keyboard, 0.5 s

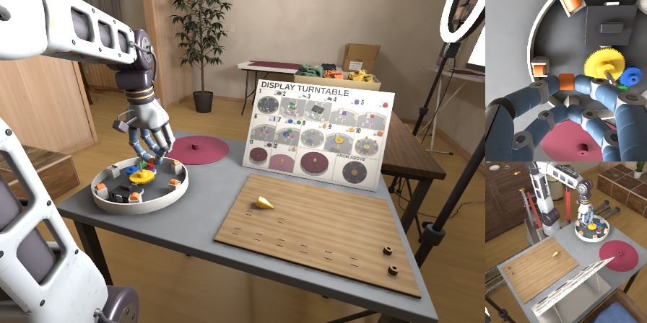R -208 293 559, 7 99 14, -95 2 32, 12, tips 18 -13 146, 18 15 146, -18 7 146, -18 -5 146. Base. Camera 1168, 2 48 88, 100 -5 0

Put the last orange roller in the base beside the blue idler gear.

> a116 f14 w54 e1 x12
